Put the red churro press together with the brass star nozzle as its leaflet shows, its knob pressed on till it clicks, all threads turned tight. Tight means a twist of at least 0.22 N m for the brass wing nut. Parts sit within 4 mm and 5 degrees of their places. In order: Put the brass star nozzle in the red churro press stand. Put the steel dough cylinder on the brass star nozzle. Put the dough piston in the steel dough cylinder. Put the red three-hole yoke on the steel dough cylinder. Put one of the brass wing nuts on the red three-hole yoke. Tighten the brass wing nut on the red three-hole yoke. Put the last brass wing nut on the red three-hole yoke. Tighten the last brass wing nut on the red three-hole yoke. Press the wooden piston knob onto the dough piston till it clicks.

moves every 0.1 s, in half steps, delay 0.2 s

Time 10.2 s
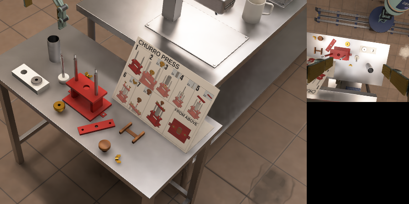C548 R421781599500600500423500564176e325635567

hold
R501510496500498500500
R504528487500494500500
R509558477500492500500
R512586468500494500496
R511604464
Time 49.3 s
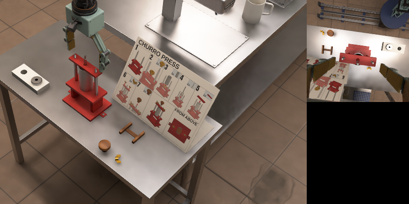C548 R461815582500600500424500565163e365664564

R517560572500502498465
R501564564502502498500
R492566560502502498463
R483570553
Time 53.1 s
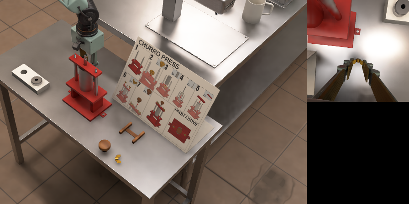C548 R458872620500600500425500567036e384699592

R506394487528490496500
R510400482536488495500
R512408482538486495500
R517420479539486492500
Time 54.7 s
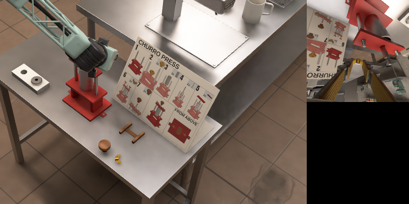C548 R480817592514562577407482531036e383683533

R468468420540494480500
R461470423540494482500
R460478431540492482500
R466494448540494482500
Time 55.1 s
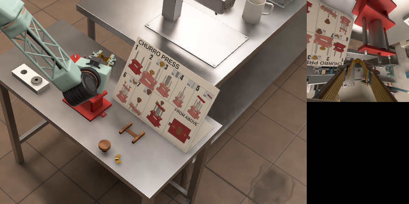C548 R477811577518538591404488524036e385690515

R476508463538494480500
R487516480534496483500
R495518491527498488500
R498514498515498494500
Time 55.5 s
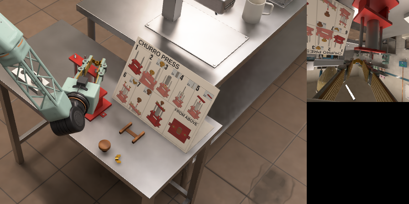C548 R470808566519513597402496519036e389701502

hold
hold
hold
R500508500500502500500
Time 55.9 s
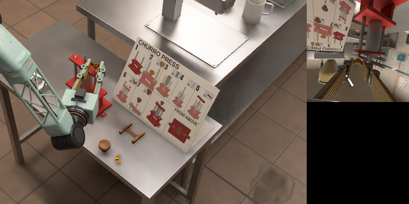C548 R469811564517499598402500517036e394712499

R498514500
R498518500
R500518500
R500518500
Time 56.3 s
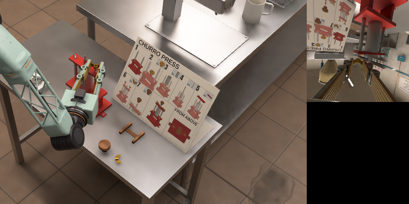C548 R469812564518500598402500518036e394712499

R500516500
R500510500
hold
hold
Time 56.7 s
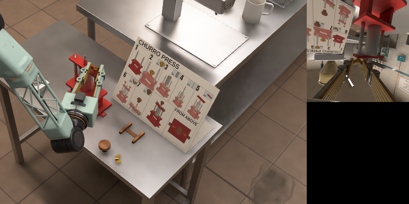C548 R469816565518499598402500518037e395715499

R500500500500500500513
hold
hold
hold
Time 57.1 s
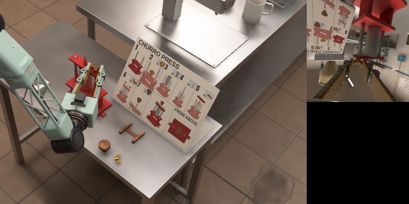C548 R469816565518499598402500518038e395715499

R500500500
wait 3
R500480500496500503500
R500460500491500507500
R501446504484500514500
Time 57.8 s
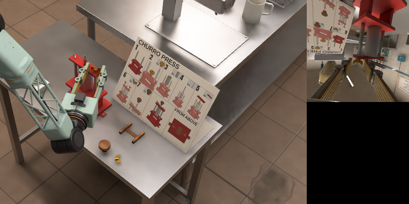C548 R469816565518499598402499518050e395715499

R503452508477500522500
R508464511471502526500
R510476515470504527500
R512494516470506527500
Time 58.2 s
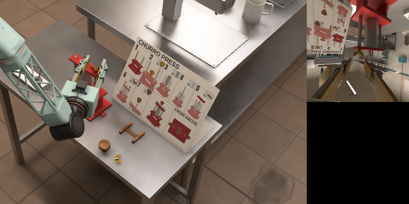C548 R470806566518513598402490519050e389702502

R513502518469506525497
R511506519469506525500
R510504517469508525495
R508504515469510525500
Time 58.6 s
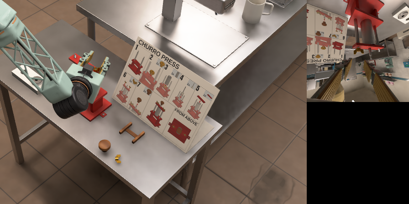C548 R472805569517535592406477526047e383688509

R508502513469512523496
R508502513469514523500
R508500511469514523496
R508500511469514521500
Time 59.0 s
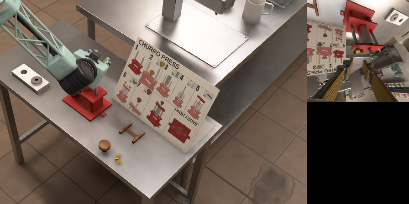C548 R474806572515555582413467538040e378679517

R508502511469514521495
R506502511469516521500
R506500511468516519494
R503498510468516517500
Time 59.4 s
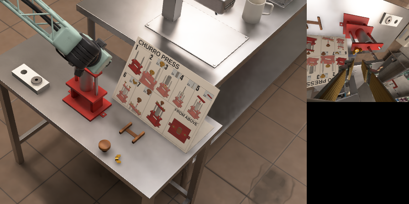C548 R475806574512573568423463553031e374672526

R503500508466518517492
R505502507466520517500
R501500508468520515492
R501498506467518513500
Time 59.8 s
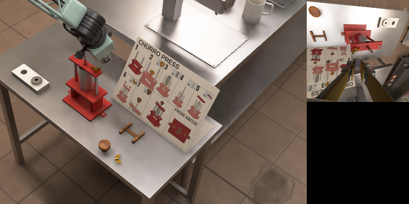C548 R476806576509587549436467569016e371668536

R499498504467518513492
R498502500467520513500
R496506499467522511500
R498510498467520511500
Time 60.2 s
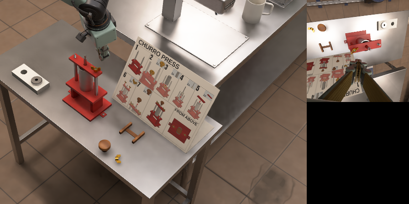C548 R477805577505596529449478583000e370666546

R498512498467520509500
R498512498473516506500
R496506499479512505500
hold
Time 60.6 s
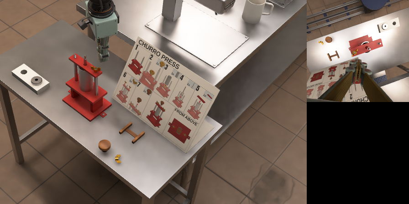C548 R477807576502600507463494593000e371668556

R500504500
hold
hold
hold
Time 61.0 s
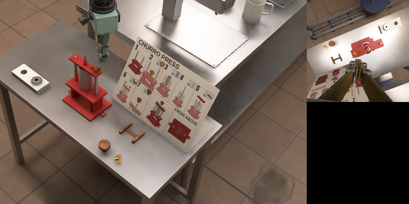C548 R476807576500600500466500594000e372670560

hold
R500516502
R502530498
R512526470
R515508439
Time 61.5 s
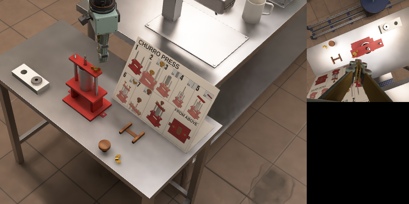C548 R476808576500600500466500594000e372671560

R491498426
R457502438
R426500464
R418498492
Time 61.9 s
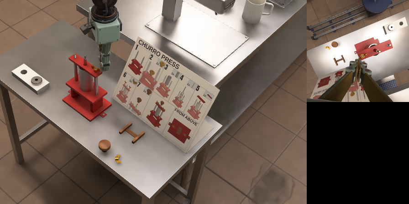C548 R478812567500600500466500594000e374672555

R434498534
R461498566
R505500574
R546502564
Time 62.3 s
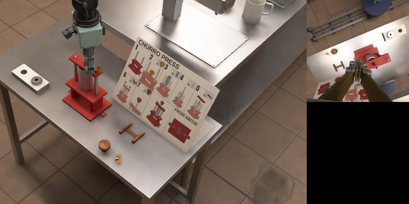C548 R463812564502600501466500594000e365662553

R574502536
R582502508
R566502466
R539502436502500498500
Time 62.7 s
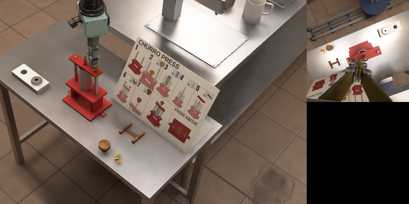C548 R469812576500600499466501594000e369667561

R496500428
R459500437
R426500464
R418498492
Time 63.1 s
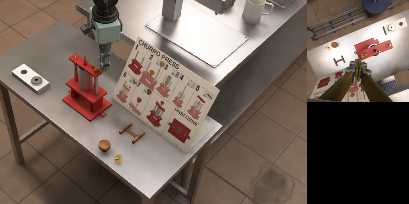C548 R478812567499600500466500594000e374672555

R434498534
R461500564
R505500574
R544500564
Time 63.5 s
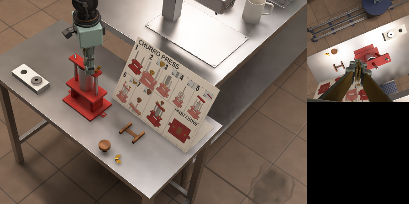C548 R464812564502600501466500594000e365662554

R574502536
R582502506
R566502464
R541502435
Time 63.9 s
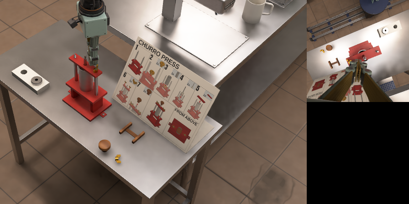C548 R469812577500600499466501594000e369667561

R497500426
R458500435
R426500464
R418498492
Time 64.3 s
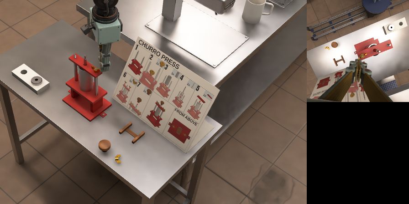C548 R478812567499600500466500594000e375673555

R434500534
R461498564
R505500574
R544502564
